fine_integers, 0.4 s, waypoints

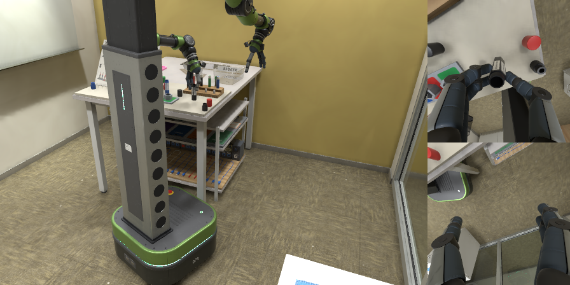R 601 -101 974, 0 0 -100, 100 0 0, 126, tips 0 -75 146, 12 74 147, -12 74 147. L 355 125 867, 0 1 -100, -14 -99 -1, 19, tips 0 18 145, 12 -19 147, -12 -17 146. Base. Camera -912 -1176 1437, 66 60 -45, 68 -74 2
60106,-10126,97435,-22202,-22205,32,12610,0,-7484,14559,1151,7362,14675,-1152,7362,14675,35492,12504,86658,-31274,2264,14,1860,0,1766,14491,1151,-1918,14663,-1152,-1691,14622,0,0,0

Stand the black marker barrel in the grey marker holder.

60144,-10082,97387,-22209,-22211,18,12610,0,-7483,14560,1151,7360,14675,-1152,7360,14675,35107,20305,88658,-31119,-3311,3,420,0,765,14190,1151,-965,14373,-1151,-1034,14374,56,-36,3
